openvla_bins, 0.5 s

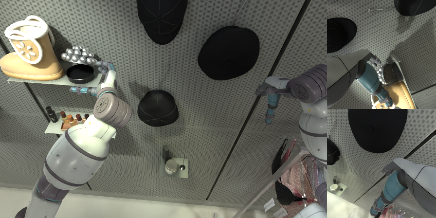R 383 -14 815, -2 64 77, 8 -76 64, 119, tips 21 -14 152, 30 130 154, 6 130 155. L -275 -114 793, -86 -27 43, -49 66 -57, 119, tips 21 14 152, 30 -130 154, 6 -130 154. Camera 2473, 2 -66 -75

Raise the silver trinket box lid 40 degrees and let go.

128 128 128 128 128 128 255 128 128 128 128 128 128 128 128 128 131 150 113 139 130 125 255 128 128 128 128 128 128 128 128 128
